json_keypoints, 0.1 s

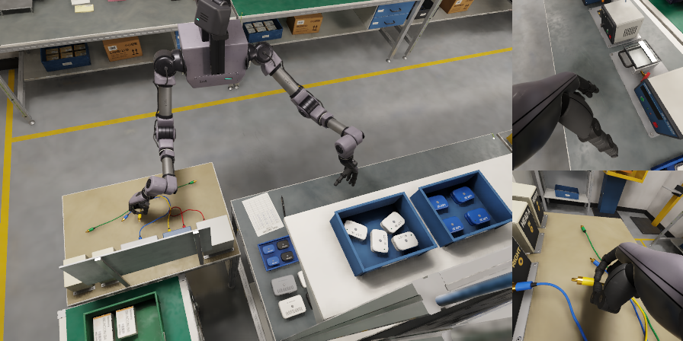R 527 -462 64, 35 -5 -93, -46 -88 -13, 0, tips 16 37 108, 21 51 109, 5 45 63, -12 43 55, -28 40 51. L 644 511 225, 43 -35 -83, 9 -90 42, 96, tips 15 12 123, 26 -106 124, 5 -106 125, -16 -106 122, -40 -102 103. Base. Camera 1245 -206 1561, -48 20 -85, 25 96 9
{"right": {"points": [484.7, -456.0, 176.5, 531.7, -453.1, 65.7, 522.5, -470.7, 63.2], "thumb": [15.7, 37.2, 108.0], "index": [21.2, 51.2, 109.2], "middle": [5.0, 44.6, 63.1], "ring": [-11.8, 42.8, 55.4], "little": [-27.8, 40.4, 50.7]}, "left": {"points": [592.9, 552.6, 325.3, 649.9, 458.6, 249.9, 639.1, 563.1, 200.7], "thumb": [15.0, 12.1, 123.1], "index": [25.9, -105.5, 124.4], "middle": [5.0, -106.3, 125.3], "ring": [-16.1, -106.3, 121.7], "little": [-39.7, -102.1, 103.2]}, "base": [0.0, 0.0, 0.000]}

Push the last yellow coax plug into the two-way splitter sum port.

{"right": {"points": [516.4, -439.8, 166.8, 557.0, -429.7, 53.9, 550.3, -448.4, 51.6], "thumb": [17.7, 53.0, 99.7], "index": [20.3, 36.4, 99.0], "middle": [5.0, 44.6, 63.0], "ring": [-11.7, 42.9, 55.3], "little": [-27.6, 40.5, 50.6]}, "left": {"points": [592.7, 552.6, 325.3, 649.7, 458.5, 250.0, 638.9, 563.0, 200.7], "thumb": [15.0, 11.9, 123.1], "index": [25.9, -105.4, 124.4], "middle": [5.0, -106.2, 125.3], "ring": [-16.1, -106.4, 121.6], "little": [-39.7, -102.0, 103.2]}, "base": [0.0, 0.1, 0.000]}
